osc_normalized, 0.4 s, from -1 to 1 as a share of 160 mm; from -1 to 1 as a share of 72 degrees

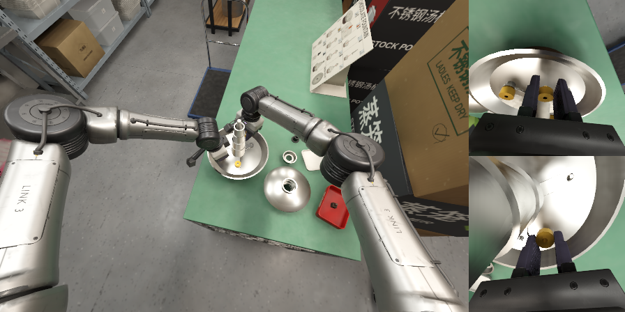R 617 -18 102, -14 12 -98, 62 79 0, 24. L 522 74 99, 10 -17 -98, 86 50 0, 24. Base. Camera 221 4 716, 43 3 -90, 6 -100 0

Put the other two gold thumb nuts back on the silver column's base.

[-0.082, -0.122, 0.044, 0.002, 0.000, 0.463, 1.00, 0.248, 0.010, 0.055, -0.001, -0.001, 0.037, 0.99, 0.000, 0.000, 0.000]
